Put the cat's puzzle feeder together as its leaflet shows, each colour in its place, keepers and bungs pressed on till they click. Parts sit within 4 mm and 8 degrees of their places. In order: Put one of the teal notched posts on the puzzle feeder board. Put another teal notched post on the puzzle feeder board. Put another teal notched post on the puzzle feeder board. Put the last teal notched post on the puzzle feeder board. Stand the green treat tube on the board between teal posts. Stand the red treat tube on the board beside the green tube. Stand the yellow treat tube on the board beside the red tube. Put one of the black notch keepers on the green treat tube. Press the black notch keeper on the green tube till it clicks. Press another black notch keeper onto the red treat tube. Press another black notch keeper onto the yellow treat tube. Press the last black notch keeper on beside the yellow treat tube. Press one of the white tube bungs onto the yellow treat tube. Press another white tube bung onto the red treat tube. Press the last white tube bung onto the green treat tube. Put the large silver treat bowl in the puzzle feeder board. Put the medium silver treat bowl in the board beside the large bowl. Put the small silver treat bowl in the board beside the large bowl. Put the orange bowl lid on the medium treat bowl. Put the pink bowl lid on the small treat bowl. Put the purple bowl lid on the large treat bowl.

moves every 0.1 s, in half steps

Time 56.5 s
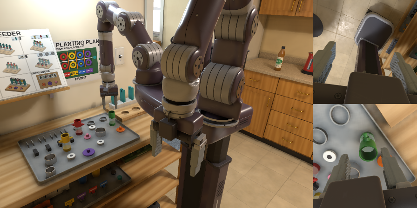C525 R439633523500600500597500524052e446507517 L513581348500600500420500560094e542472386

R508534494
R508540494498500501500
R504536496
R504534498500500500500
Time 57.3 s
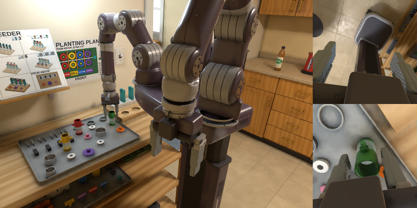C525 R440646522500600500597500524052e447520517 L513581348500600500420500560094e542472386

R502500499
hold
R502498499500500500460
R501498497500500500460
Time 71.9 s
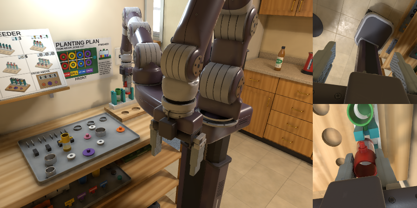C525 R456622584501600499432501573035e470513540 L513581348500600500420500560094e542472386

hold
hold
hold
R500498500
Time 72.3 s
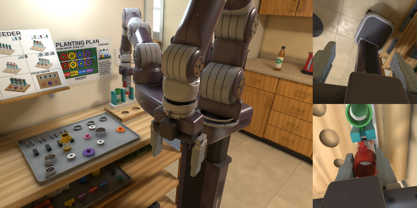C525 R455623585500600500432500574035e470514541 L513581348500600500420500560094e542472386

hold
hold
R499508498500498500500
R498518501
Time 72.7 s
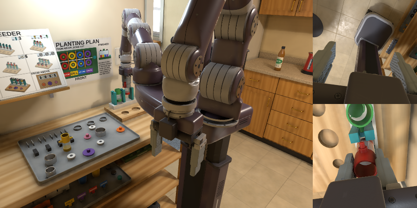C525 R455624585500600500432501573035e470515541 L513581348500600500420500560094e542472386

R498520501500498500500
R499518498
R501516497
R501514497
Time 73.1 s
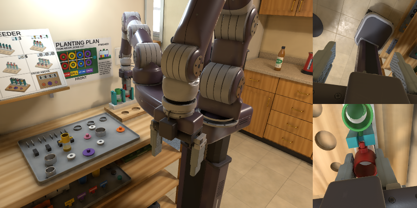C525 R454629586500600499431501573035e469519542 L513581348500600500420500560094e542472386

hold
R499500498
hold
R501498497
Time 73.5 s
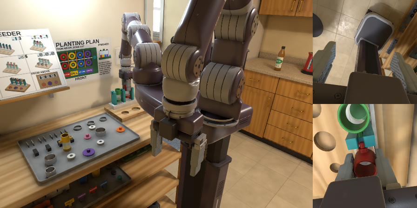C525 R454629586500600499431501573035e469520543 L513581348500600500420500560094e542472386

hold
hold
R498498496
hold
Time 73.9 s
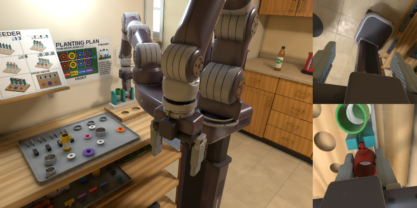C525 R454629586500600499431501573035e469520543 L513581348500600500420500560094e542472386

hold
hold
hold
R501504497
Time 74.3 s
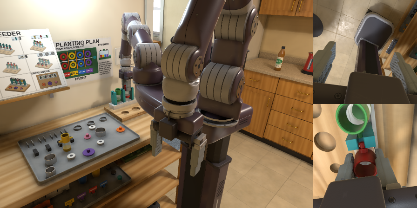C525 R454630586500600499431501573035e469520543 L513581348500600500420500560094e542472386

R501510497
R501510497
R499506498500500500515
R499500498500500500513
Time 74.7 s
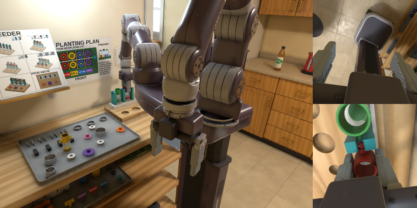C525 R454632586500600499431501573050e469521543 L513581348500600500420500560094e542472386

R500498496
hold
R501494497
R501476497
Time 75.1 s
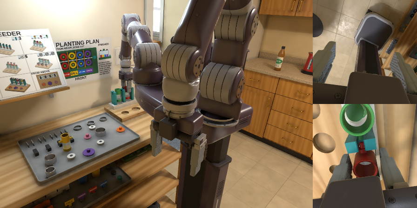C525 R454631585500600499431501573048e469521543 L513581348500600500420500560094e542472386

R499456494
R491448478
R480452456
R468464431
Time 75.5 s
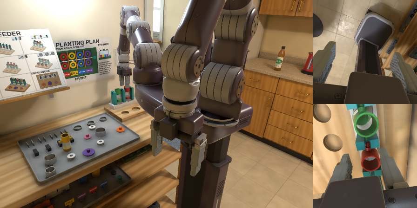C525 R451621579500600500431500573048e468512539 L513581348500600500420500560094e542472386

R459474409500502500500
R454480400
R453482396500502500504
R453486396
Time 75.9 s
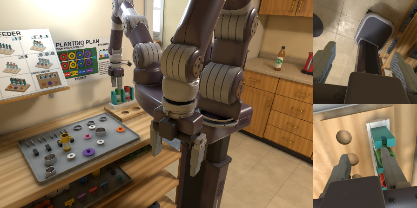C525 R442617559500600501432500574052e461501529 L513581348500600500420500560094e542472386

R454488395
R455492397498502501500
R454496395
R453498396
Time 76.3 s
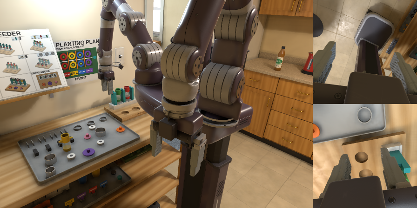C525 R432616537500600501433499574052e453496517 L513581348500600500420500560094e542472386

R453498396
R454498398498502501500
R454500395
R454500395
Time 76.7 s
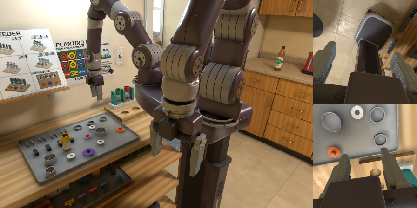C525 R422616516501600501434499575052e444494504 L513581348500600500420500560094e542472386

R453500396496502502500
R454504395
R454510395
R454520398498502501500
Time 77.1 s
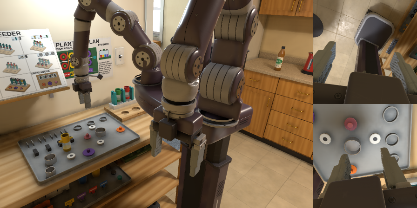C525 R413618495500600501435500576052e437495490 L513581348500600500420500560094e542472386

R454528400
R456536403
R458542407
R460548406498502501500
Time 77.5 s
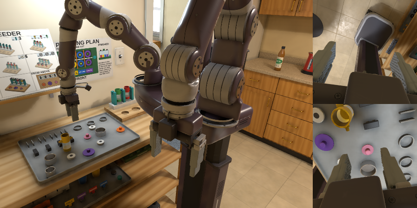C525 R404626475501600501435500576052e428502475 L513581348500600500420500560094e542472386

R462548410
R468540427
R478530446
R488514472
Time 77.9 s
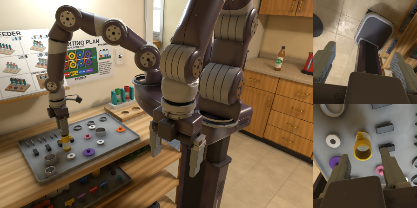C525 R397634461501600501436500577052e423511464 L513581348500600500420500560094e542472386

R497504490
hold
hold
hold
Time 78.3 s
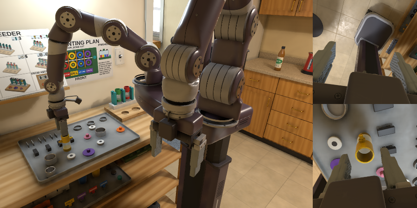C525 R397634461500600501436500577052e422512463 L513581348500600500420500560094e542472386

hold
R501498502
hold
R504498503
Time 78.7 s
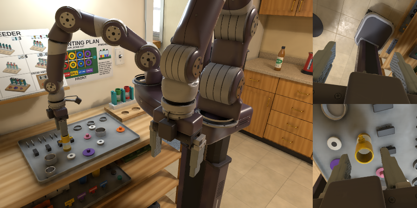C525 R397634461500600501436500577052e422512464 L513581348500600500420500560094e542472386

hold
hold
hold
hold
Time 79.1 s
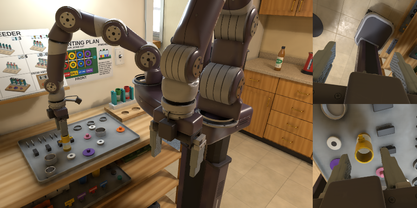C525 R397634461500600501436500577052e422512464 L513581348500600500420500560094e542472386

hold
hold
hold
hold
